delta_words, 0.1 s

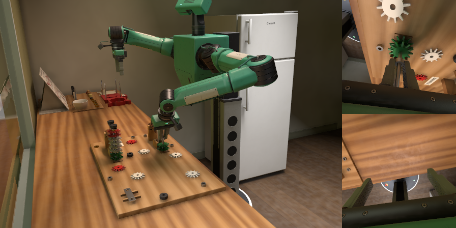R -295 270 1703, 0 100 0, -32 0 95, 110. L -55 493 1262, -16 89 43, -93 2 -38, 16. Base. Camera 580, -1 30 96, 100 4 0

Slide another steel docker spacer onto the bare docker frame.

R right 0 tipaway 0 L down 19 tipnear 1 open 15 B500500500
